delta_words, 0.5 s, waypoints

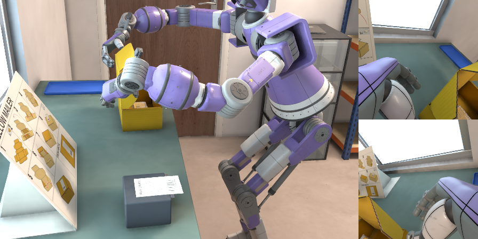R -239 498 1565, 38 55 -75, -92 13 -36, 26, tips 15 26 124, 21 67 125, 4 68 125, -13 68 121. L -165 497 1190, 24 64 73, 97 -19 -15, 63, tips 15 -8 124, 21 -86 125, 4 -86 125, -13 -87 122. Base. Camera 1480, 1 44 90, 100 -2 0

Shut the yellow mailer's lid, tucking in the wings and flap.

R right 10 near 50 tipaway 0 open 7t500497500i500505500m500503500r500503500 L left 10 away 49 open 1t500500500i500500500m500501500r500501500 B500500500
